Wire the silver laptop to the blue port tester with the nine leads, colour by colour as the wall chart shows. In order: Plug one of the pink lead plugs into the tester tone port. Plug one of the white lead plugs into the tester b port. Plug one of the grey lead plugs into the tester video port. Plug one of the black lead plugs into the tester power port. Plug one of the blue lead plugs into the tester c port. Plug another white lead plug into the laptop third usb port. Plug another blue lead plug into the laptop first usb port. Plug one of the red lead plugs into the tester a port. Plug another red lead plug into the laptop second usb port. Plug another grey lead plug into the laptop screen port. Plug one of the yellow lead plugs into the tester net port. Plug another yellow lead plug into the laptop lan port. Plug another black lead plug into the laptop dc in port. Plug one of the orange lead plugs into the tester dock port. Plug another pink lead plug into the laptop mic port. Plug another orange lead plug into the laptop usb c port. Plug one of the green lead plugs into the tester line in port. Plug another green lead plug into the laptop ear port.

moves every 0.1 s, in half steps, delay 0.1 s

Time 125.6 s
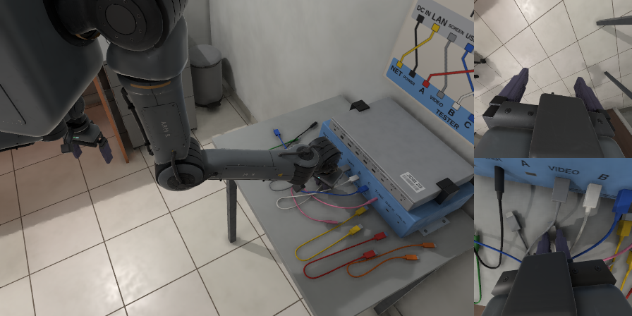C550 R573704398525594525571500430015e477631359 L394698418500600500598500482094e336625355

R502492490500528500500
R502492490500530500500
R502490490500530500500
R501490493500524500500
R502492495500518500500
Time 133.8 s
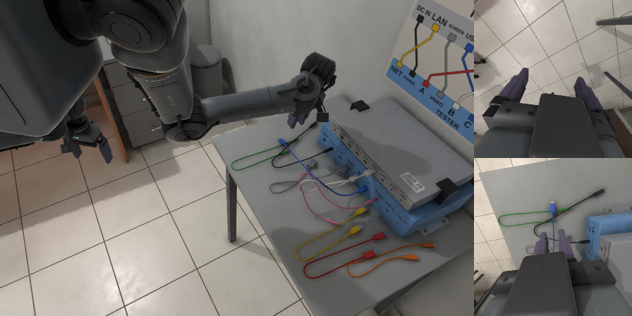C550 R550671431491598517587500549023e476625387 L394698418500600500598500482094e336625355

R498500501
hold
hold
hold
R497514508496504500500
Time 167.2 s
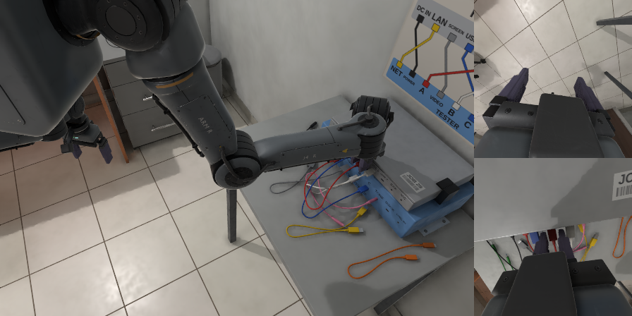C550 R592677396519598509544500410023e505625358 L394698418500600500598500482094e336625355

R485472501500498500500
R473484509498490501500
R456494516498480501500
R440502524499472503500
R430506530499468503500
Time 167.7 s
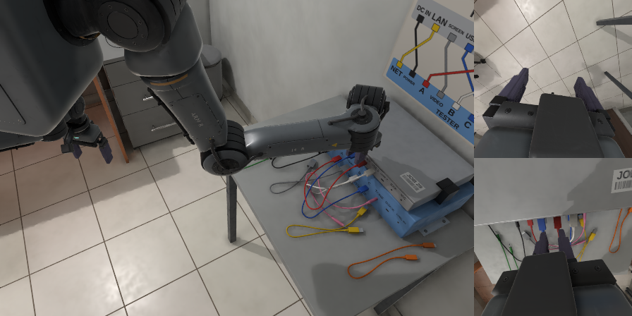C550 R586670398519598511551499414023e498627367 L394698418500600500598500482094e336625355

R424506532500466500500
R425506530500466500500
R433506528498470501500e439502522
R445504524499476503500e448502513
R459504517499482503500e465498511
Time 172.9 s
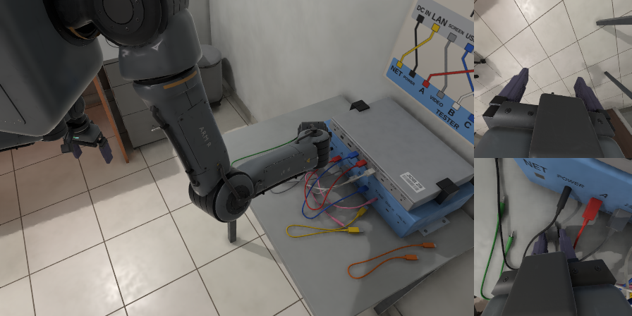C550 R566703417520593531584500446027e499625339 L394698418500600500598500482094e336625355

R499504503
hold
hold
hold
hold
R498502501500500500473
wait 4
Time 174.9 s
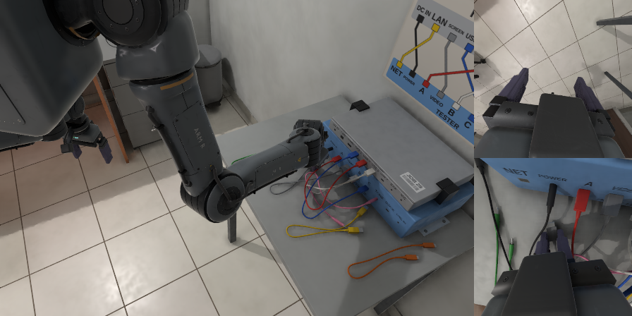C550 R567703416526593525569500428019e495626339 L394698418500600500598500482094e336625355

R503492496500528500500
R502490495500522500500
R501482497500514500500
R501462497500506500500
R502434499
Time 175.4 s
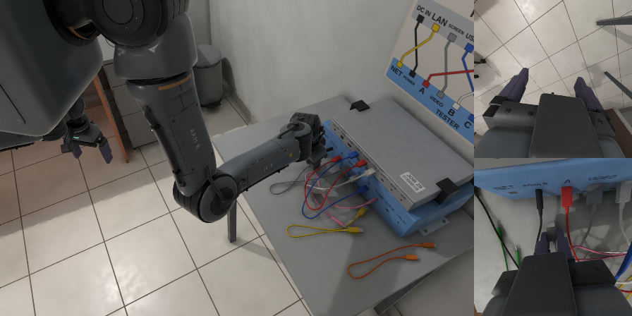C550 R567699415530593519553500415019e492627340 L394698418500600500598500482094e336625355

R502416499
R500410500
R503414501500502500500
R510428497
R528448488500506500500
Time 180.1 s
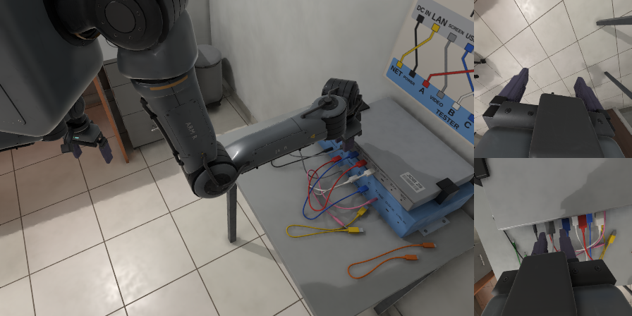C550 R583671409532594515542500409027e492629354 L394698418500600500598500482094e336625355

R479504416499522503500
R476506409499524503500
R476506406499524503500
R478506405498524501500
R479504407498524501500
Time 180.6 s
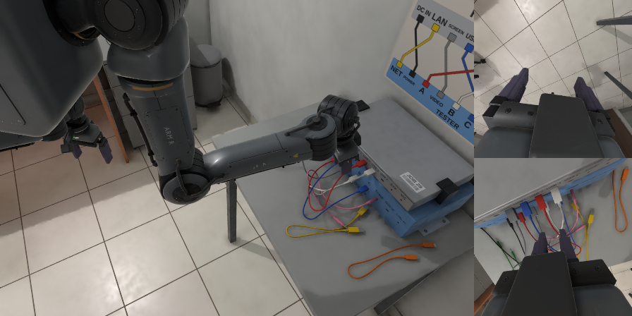C550 R577671387532595508522501403027e479630351 L394698418500600500598500482094e336625355

R479504412499524503500
R481504424499520503500
R484502438499516503500
R490502454500512500500
R492502472500508500500
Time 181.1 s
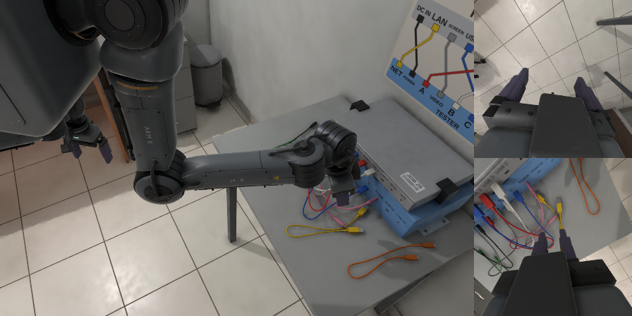C550 R572672364531595501502500400027e469630352 L394698418500600500598500482094e336625355

R496500484
R499500494
hold
R500500500
hold
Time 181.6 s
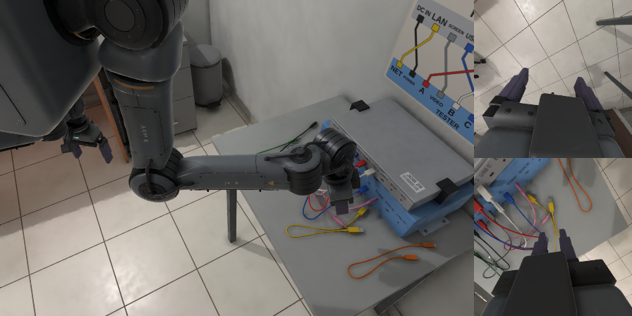C550 R571672360531595500499500400027e467630352 L394698418500600500598500482094e336625355

hold
R515508499500502500496
R535516498
R555524497499500498500
R567534499e565496455
R566542497
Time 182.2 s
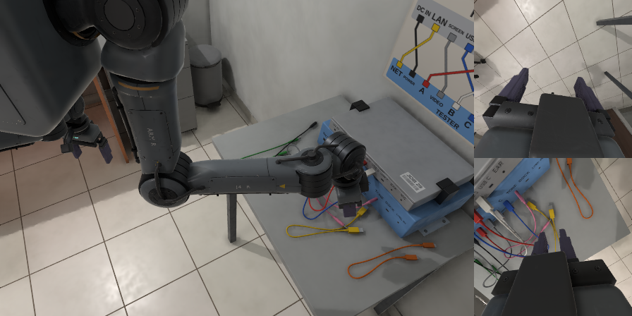C550 R578676359531595499498500400027e474630348 L394698418500600500598500482094e336625355

R557546497501500497500
R534552500
R512556501
R500558500
R498556501
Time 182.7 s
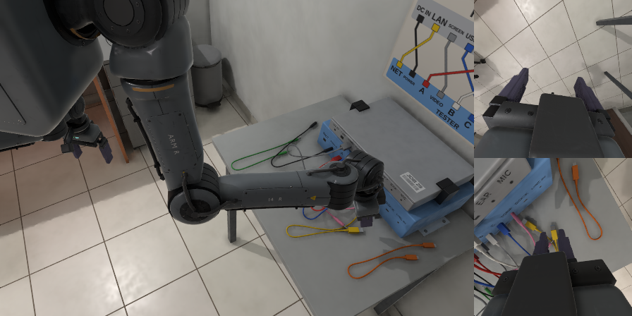C550 R590689359532595499498500400023e487628339 L394698418500600500598500482094e336625355

R500552500
R500548500500500500500
R500534500
R497520499
R489510501
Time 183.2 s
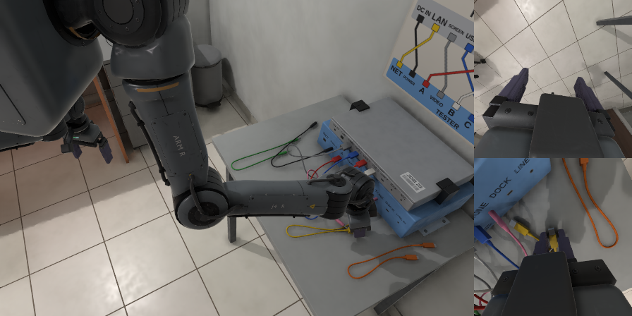C550 R590703359532595499498500400023e490627336 L394698418500600500598500482094e336625355

R483504502
R483502502
R487500500
hold
hold
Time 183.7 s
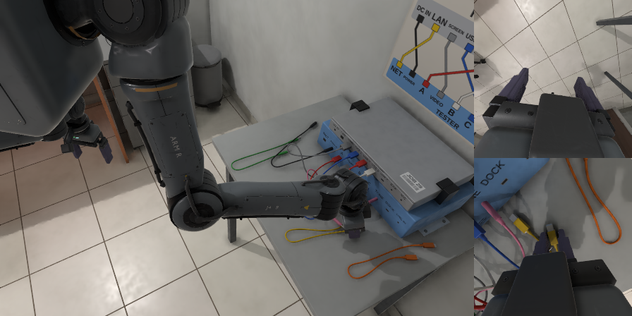C550 R587704359532595499498500400023e487627335 L394698418500600500598500482094e336625355

hold
hold
hold
hold
R497502499500494500500
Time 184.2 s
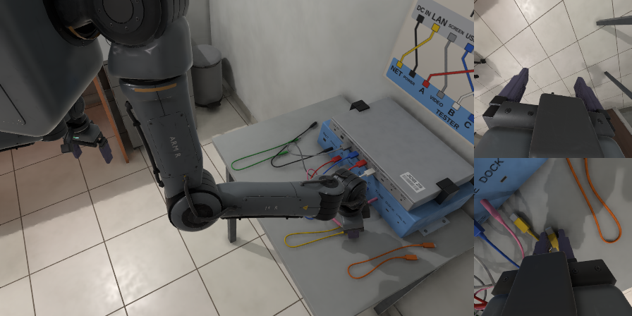C550 R587704359532595499498500400023e486627335 L394698418500600500598500482094e336625355

R496502500500486500500
R492502497500480500500
R489502497500476500500
R490502498500476500500
R490502498500480500500
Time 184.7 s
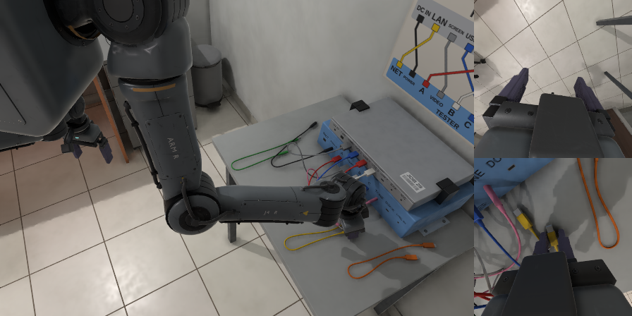C550 R586704359532595504514500401023e486627334 L394698418500600500598500482094e336625355

R493502499500486500500
R495502498501492502500
R497502499499496503500
hold
hold
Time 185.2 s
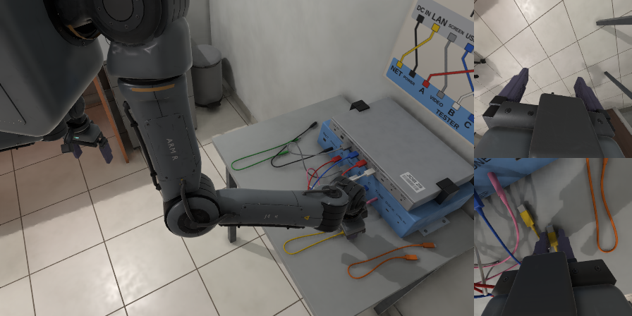C550 R585704359531595507524500403023e486626332 L394698418500600500598500482094e336625355

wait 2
R492502497
R488500495
R487502493
R493502495
hold
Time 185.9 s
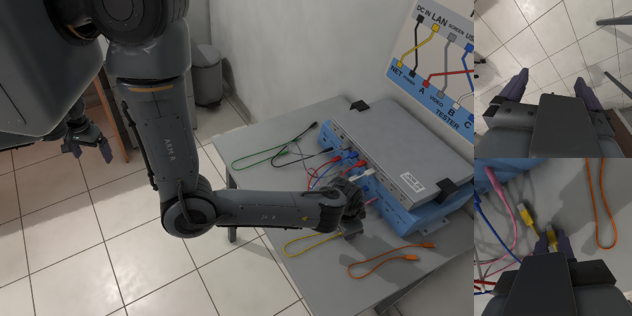C550 R583704358531595507524500403023e484626332 L394698418500600500598500482094e336625355

hold
hold
hold
hold
R495500498501496497500
R493500499502490495500
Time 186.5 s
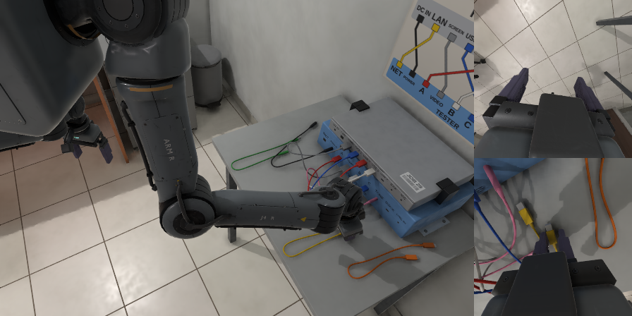C550 R583704358531595508524500403023e484626331 L394698418500600500598500482094e336625355

R493500499501488493500
R494500501503490492500
R496500500502492495500
R496500500501494497500
hold
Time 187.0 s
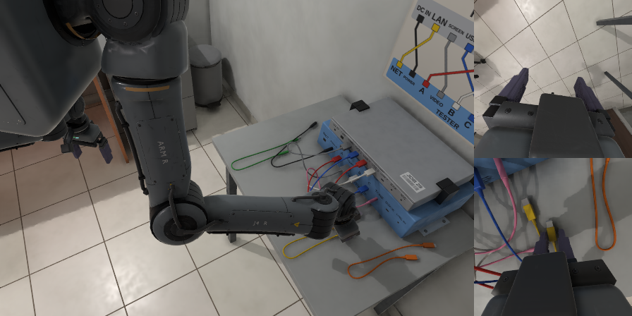C550 R581704357536593512533500406023e481625328 L394698418500600500598500482094e336625355

R500502500
hold
hold
hold
R500502500499500498477
hold
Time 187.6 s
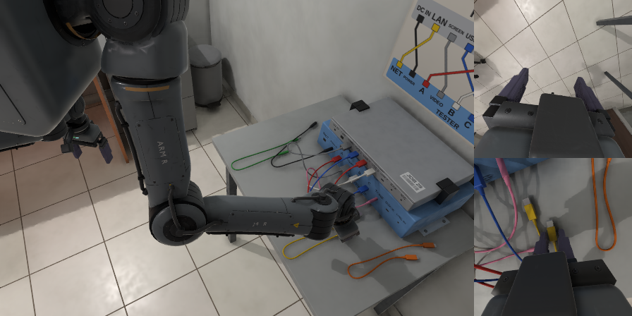C550 R581704357536592513534500406023e480625328 L394698418500600500598500482094e336625355

R500502500
hold
hold
hold
R501490497
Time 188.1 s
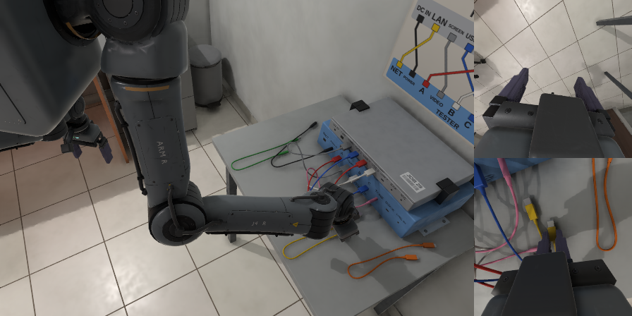C550 R581704358537592513534500406014e480625328 L394698418500600500598500482094e336625355

R502472495500502500500
R502452483500506500500
R503434462500512500500
R503426445500516500500
R502424434500520500500
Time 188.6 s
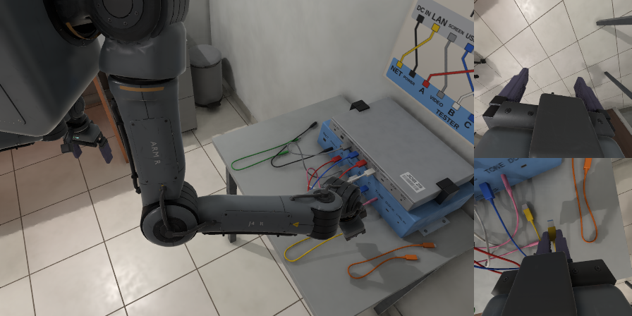C550 R581692352538592510527499404014e478625327 L394698418500600500598500482094e336625355

R495432426500520500500
R486444420501520502500e496500500
R477454413501520502500e495498494
R474462406500520500500e491496491
R471470405500520500500
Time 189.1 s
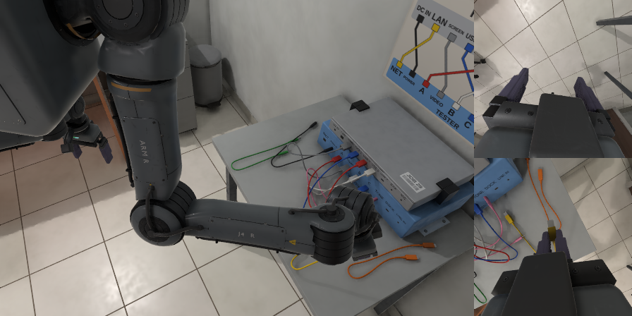C550 R578675329539592503509500400014e475625328 L394698418500600500598500482094e336625355

R469470406500520500500
R470470407500520500500e492482459
R472470406500520500500e485464427
R472470406500518500500e476448409
R469470410501518502500e472438406
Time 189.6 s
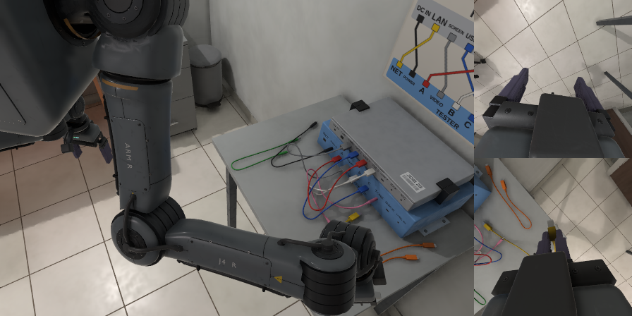C550 R570666303539592496489500401014e471621317 L394698418500600500598500482094e336625355

R472474420501518502500e471436418
R477478433500514500500e477444438
R484484452500508500500e484466465
R492490471500506500500
R497494486
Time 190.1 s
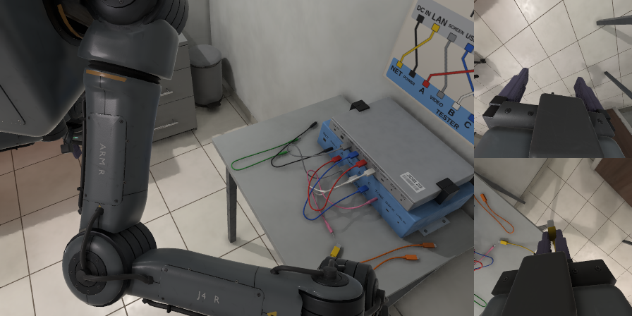C550 R564660284538592491477500403014e465606298 L394698418500600500598500482094e336625355

R497498495
hold
hold
hold
hold
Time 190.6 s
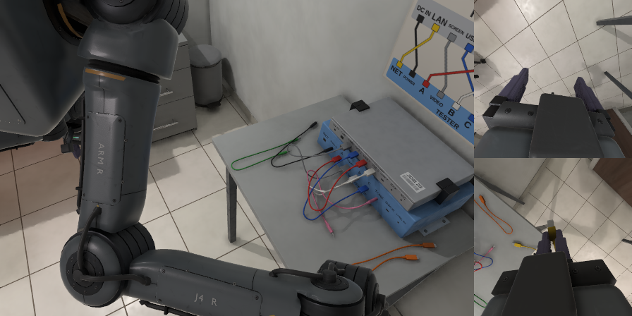C550 R563660283538592490475500403014e464605297 L394698418500600500598500482094e336625355

hold
R506500520500498500500
R511500544500492500500e503496494
R517500572500488500500e508492489
R520500591500486500500
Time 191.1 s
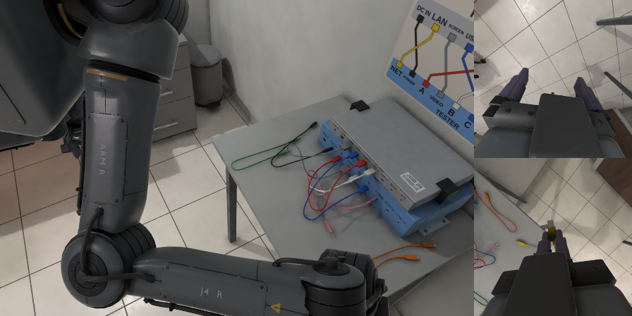C550 R565660290538592492479500402014e465605297 L394698418500600500598500482094e336625355

R521500602500482500500e526502498
R521500606500482500500e534496492
R522500603500482500500e541500497
R523500605503482501500e550494492
R517500608503482501500e550496497
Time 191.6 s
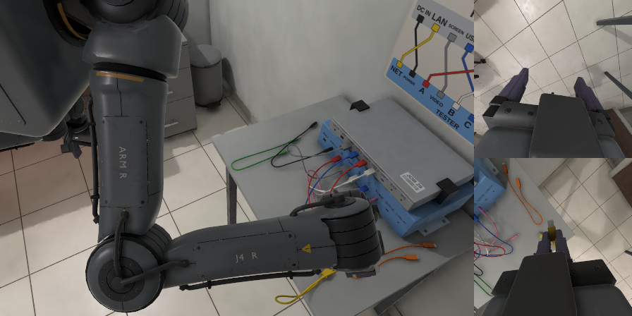C550 R571660319539592498496499400014e473605296 L394698418500600500598500482094e336625355

R509502605500482500500e548506509
R497504607500482500500e548498502
R486506608500482500500e545500504
R479506603500482500500e537508515
R473506604503482501500e543500509
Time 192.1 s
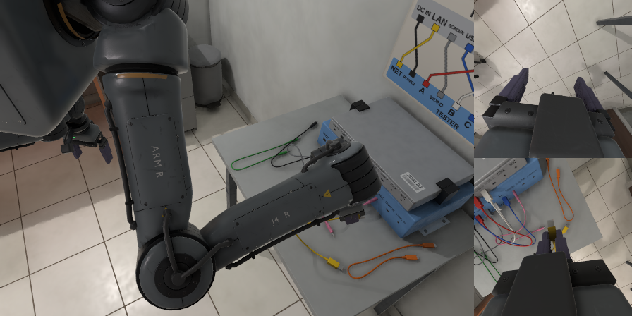C550 R570661349539592504513499401014e486605297 L394698418500600500598500482094e336625355

R470508603501482502500e546502515
R469508601500482500500e546512528
R468506604500482500500e558504526
R470508603501482502500e567500530
R472508602501482502500e576496538
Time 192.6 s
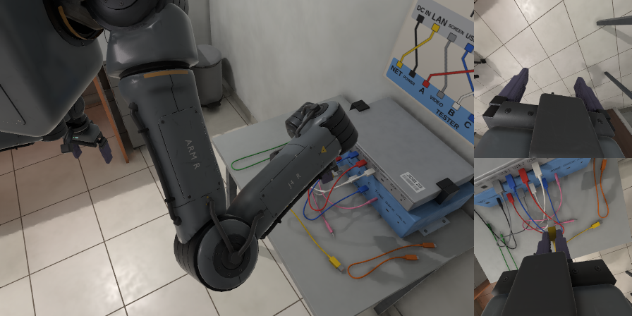C550 R561663378537592511530499405014e499607302 L394698418500600500598500482094e336625355

R472512602500482500500e568506548
R477522600500484500500e546520559
R482532600501488502500e533526564
R490544595e519528562
R499554590e520522560
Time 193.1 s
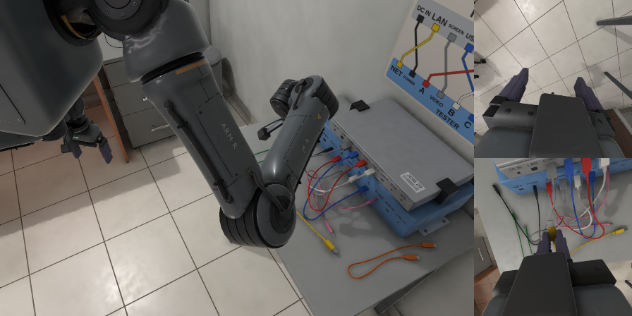C550 R555670406535592516543499410014e515610318 L394698418500600500598500482094e336625355

R503562584502498499500
R513564577
R528562560
R542558546
R549550529
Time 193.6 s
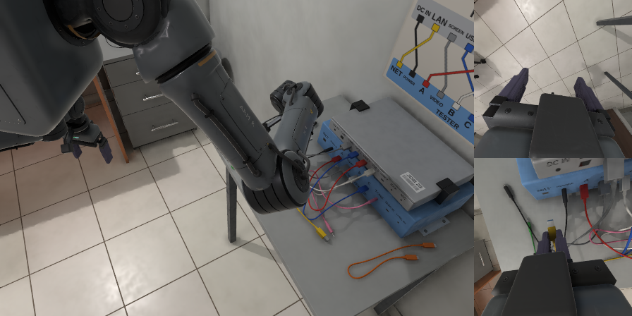C550 R559687427535592516544499410014e523612335 L394698418500600500598500482094e336625355

R548540518
R536526513
R522512509
R509504504
R503502501
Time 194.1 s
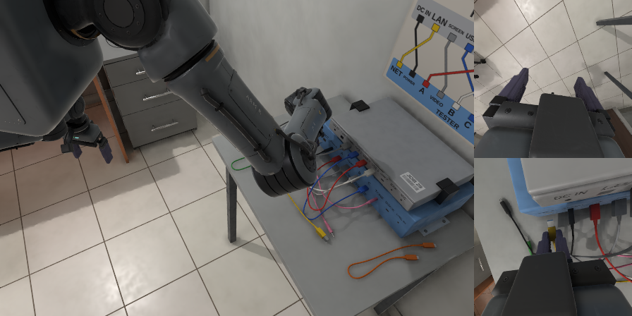C550 R569695431535592517544500410014e527612343 L394698418500600500598500482094e336625355

hold
hold
hold
R506500503497500504500
R512500505497500506500
R512498505
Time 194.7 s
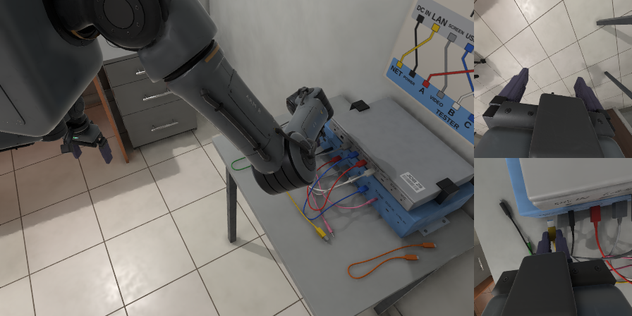C550 R570695432533593516544500410014e527612345 L394698418500600500598500482094e336625355

R509498504
R512500505
R519496510501502497500
R526492511503502496500
R531492511503502496500
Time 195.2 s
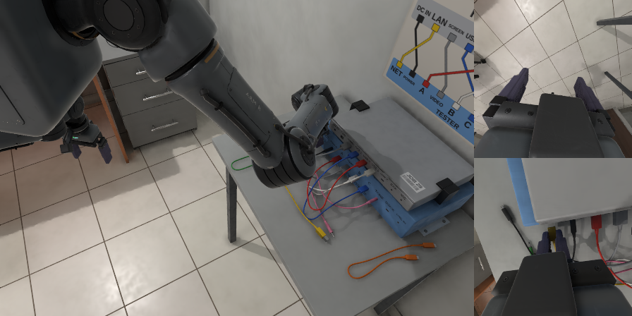C550 R573695434533593515543500410014e528612348 L394698418500600500598500482094e336625355

R531490511
R532490515503502494500
R526490511
R525490510
R513494504501502497500
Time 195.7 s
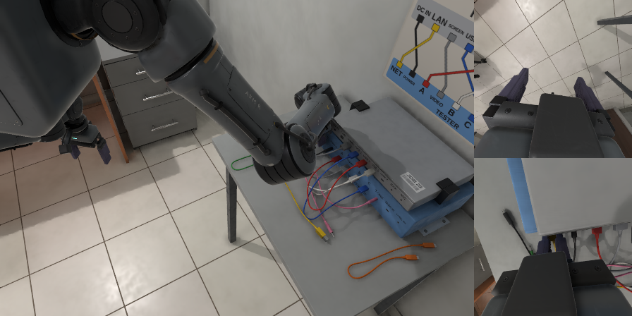C550 R574695434533593516544500410014e529612350 L393698417500600500598500482094e336625355

R502500499500500500500
R498502496e503496494
R496502497500500500500
hold
hold
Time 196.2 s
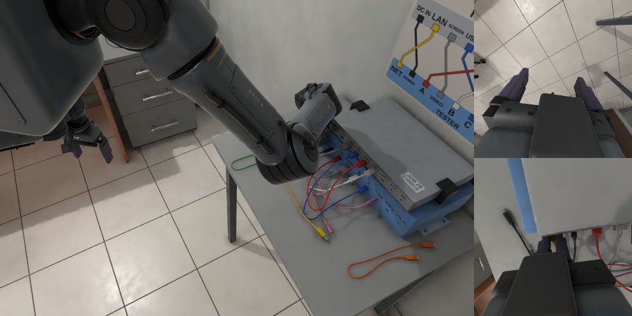C550 R574695434532593516544500410014e529611349 L394698418500600500598500482094e336625355

hold
R496502497500500500510
R496502497500500500508
hold
hold
hold
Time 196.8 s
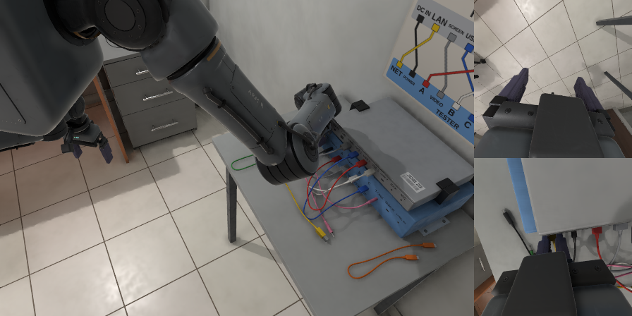C550 R574695434533593516544500410020e529611349 L394698418500600500598500482094e336625355

R499500498
R499490498
R496472497
R494450497
R495430498
